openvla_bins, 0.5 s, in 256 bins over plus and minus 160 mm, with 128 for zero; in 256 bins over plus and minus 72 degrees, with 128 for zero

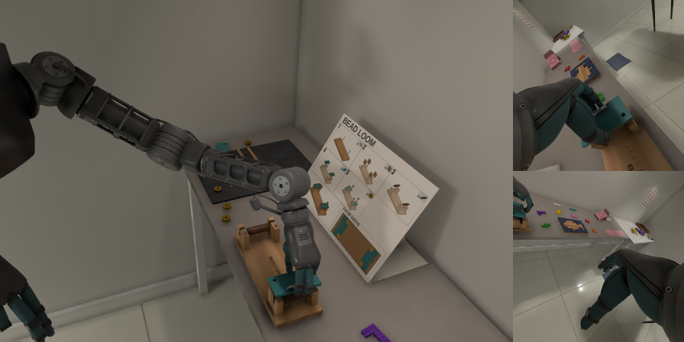R -369 226 676, -1 83 56, 85 30 -43, 96, tips 15 -12 123, 24 105 124, 6 106 125, -10 40 66. L 88 248 991, -3 82 58, -33 -55 77, 49, tips 14 -11 125, 23 -75 126, 6 -75 126, -10 -43 56. Base. Camera 866, 0 -83 -56

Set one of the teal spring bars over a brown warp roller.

128 128 128 128 128 128 255 128 128 128 128 128 128 128 128 128 128 128 128 127 131 129 128 128 128 91 128 128 128 128 128 128 128 128 128 128 128 128 128 128 128
